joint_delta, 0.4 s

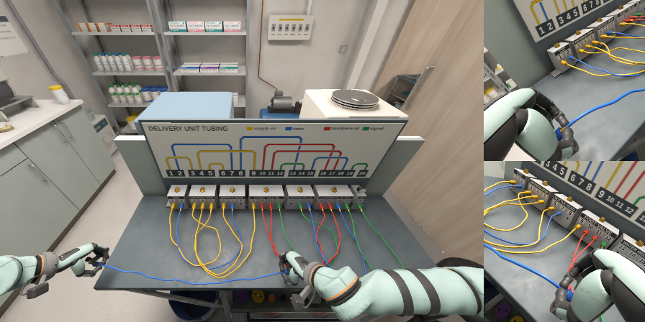R joints 36 61 -80 139 24 -73 120, 283 -116 67, -5 32 -95, 99 14 0, 0, tips 15 31 90, 16 45 92, 6 37 53. L joints -29 80 -2 112 110 -33 -3, 297 401 79, -8 -36 -93, -98 19 1, 0, tips 15 -31 90, 16 -45 92, 5 -37 53. Torso joints 361. Base. Head 0 38. Camera 92 1 643, 77 0 -64, 0 -100 0

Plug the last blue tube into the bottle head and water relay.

R593645463509528805316500t501504498i501495498m500500500 L521513533522638371402501t501495498i502505497m500500500 B500500500 E500499
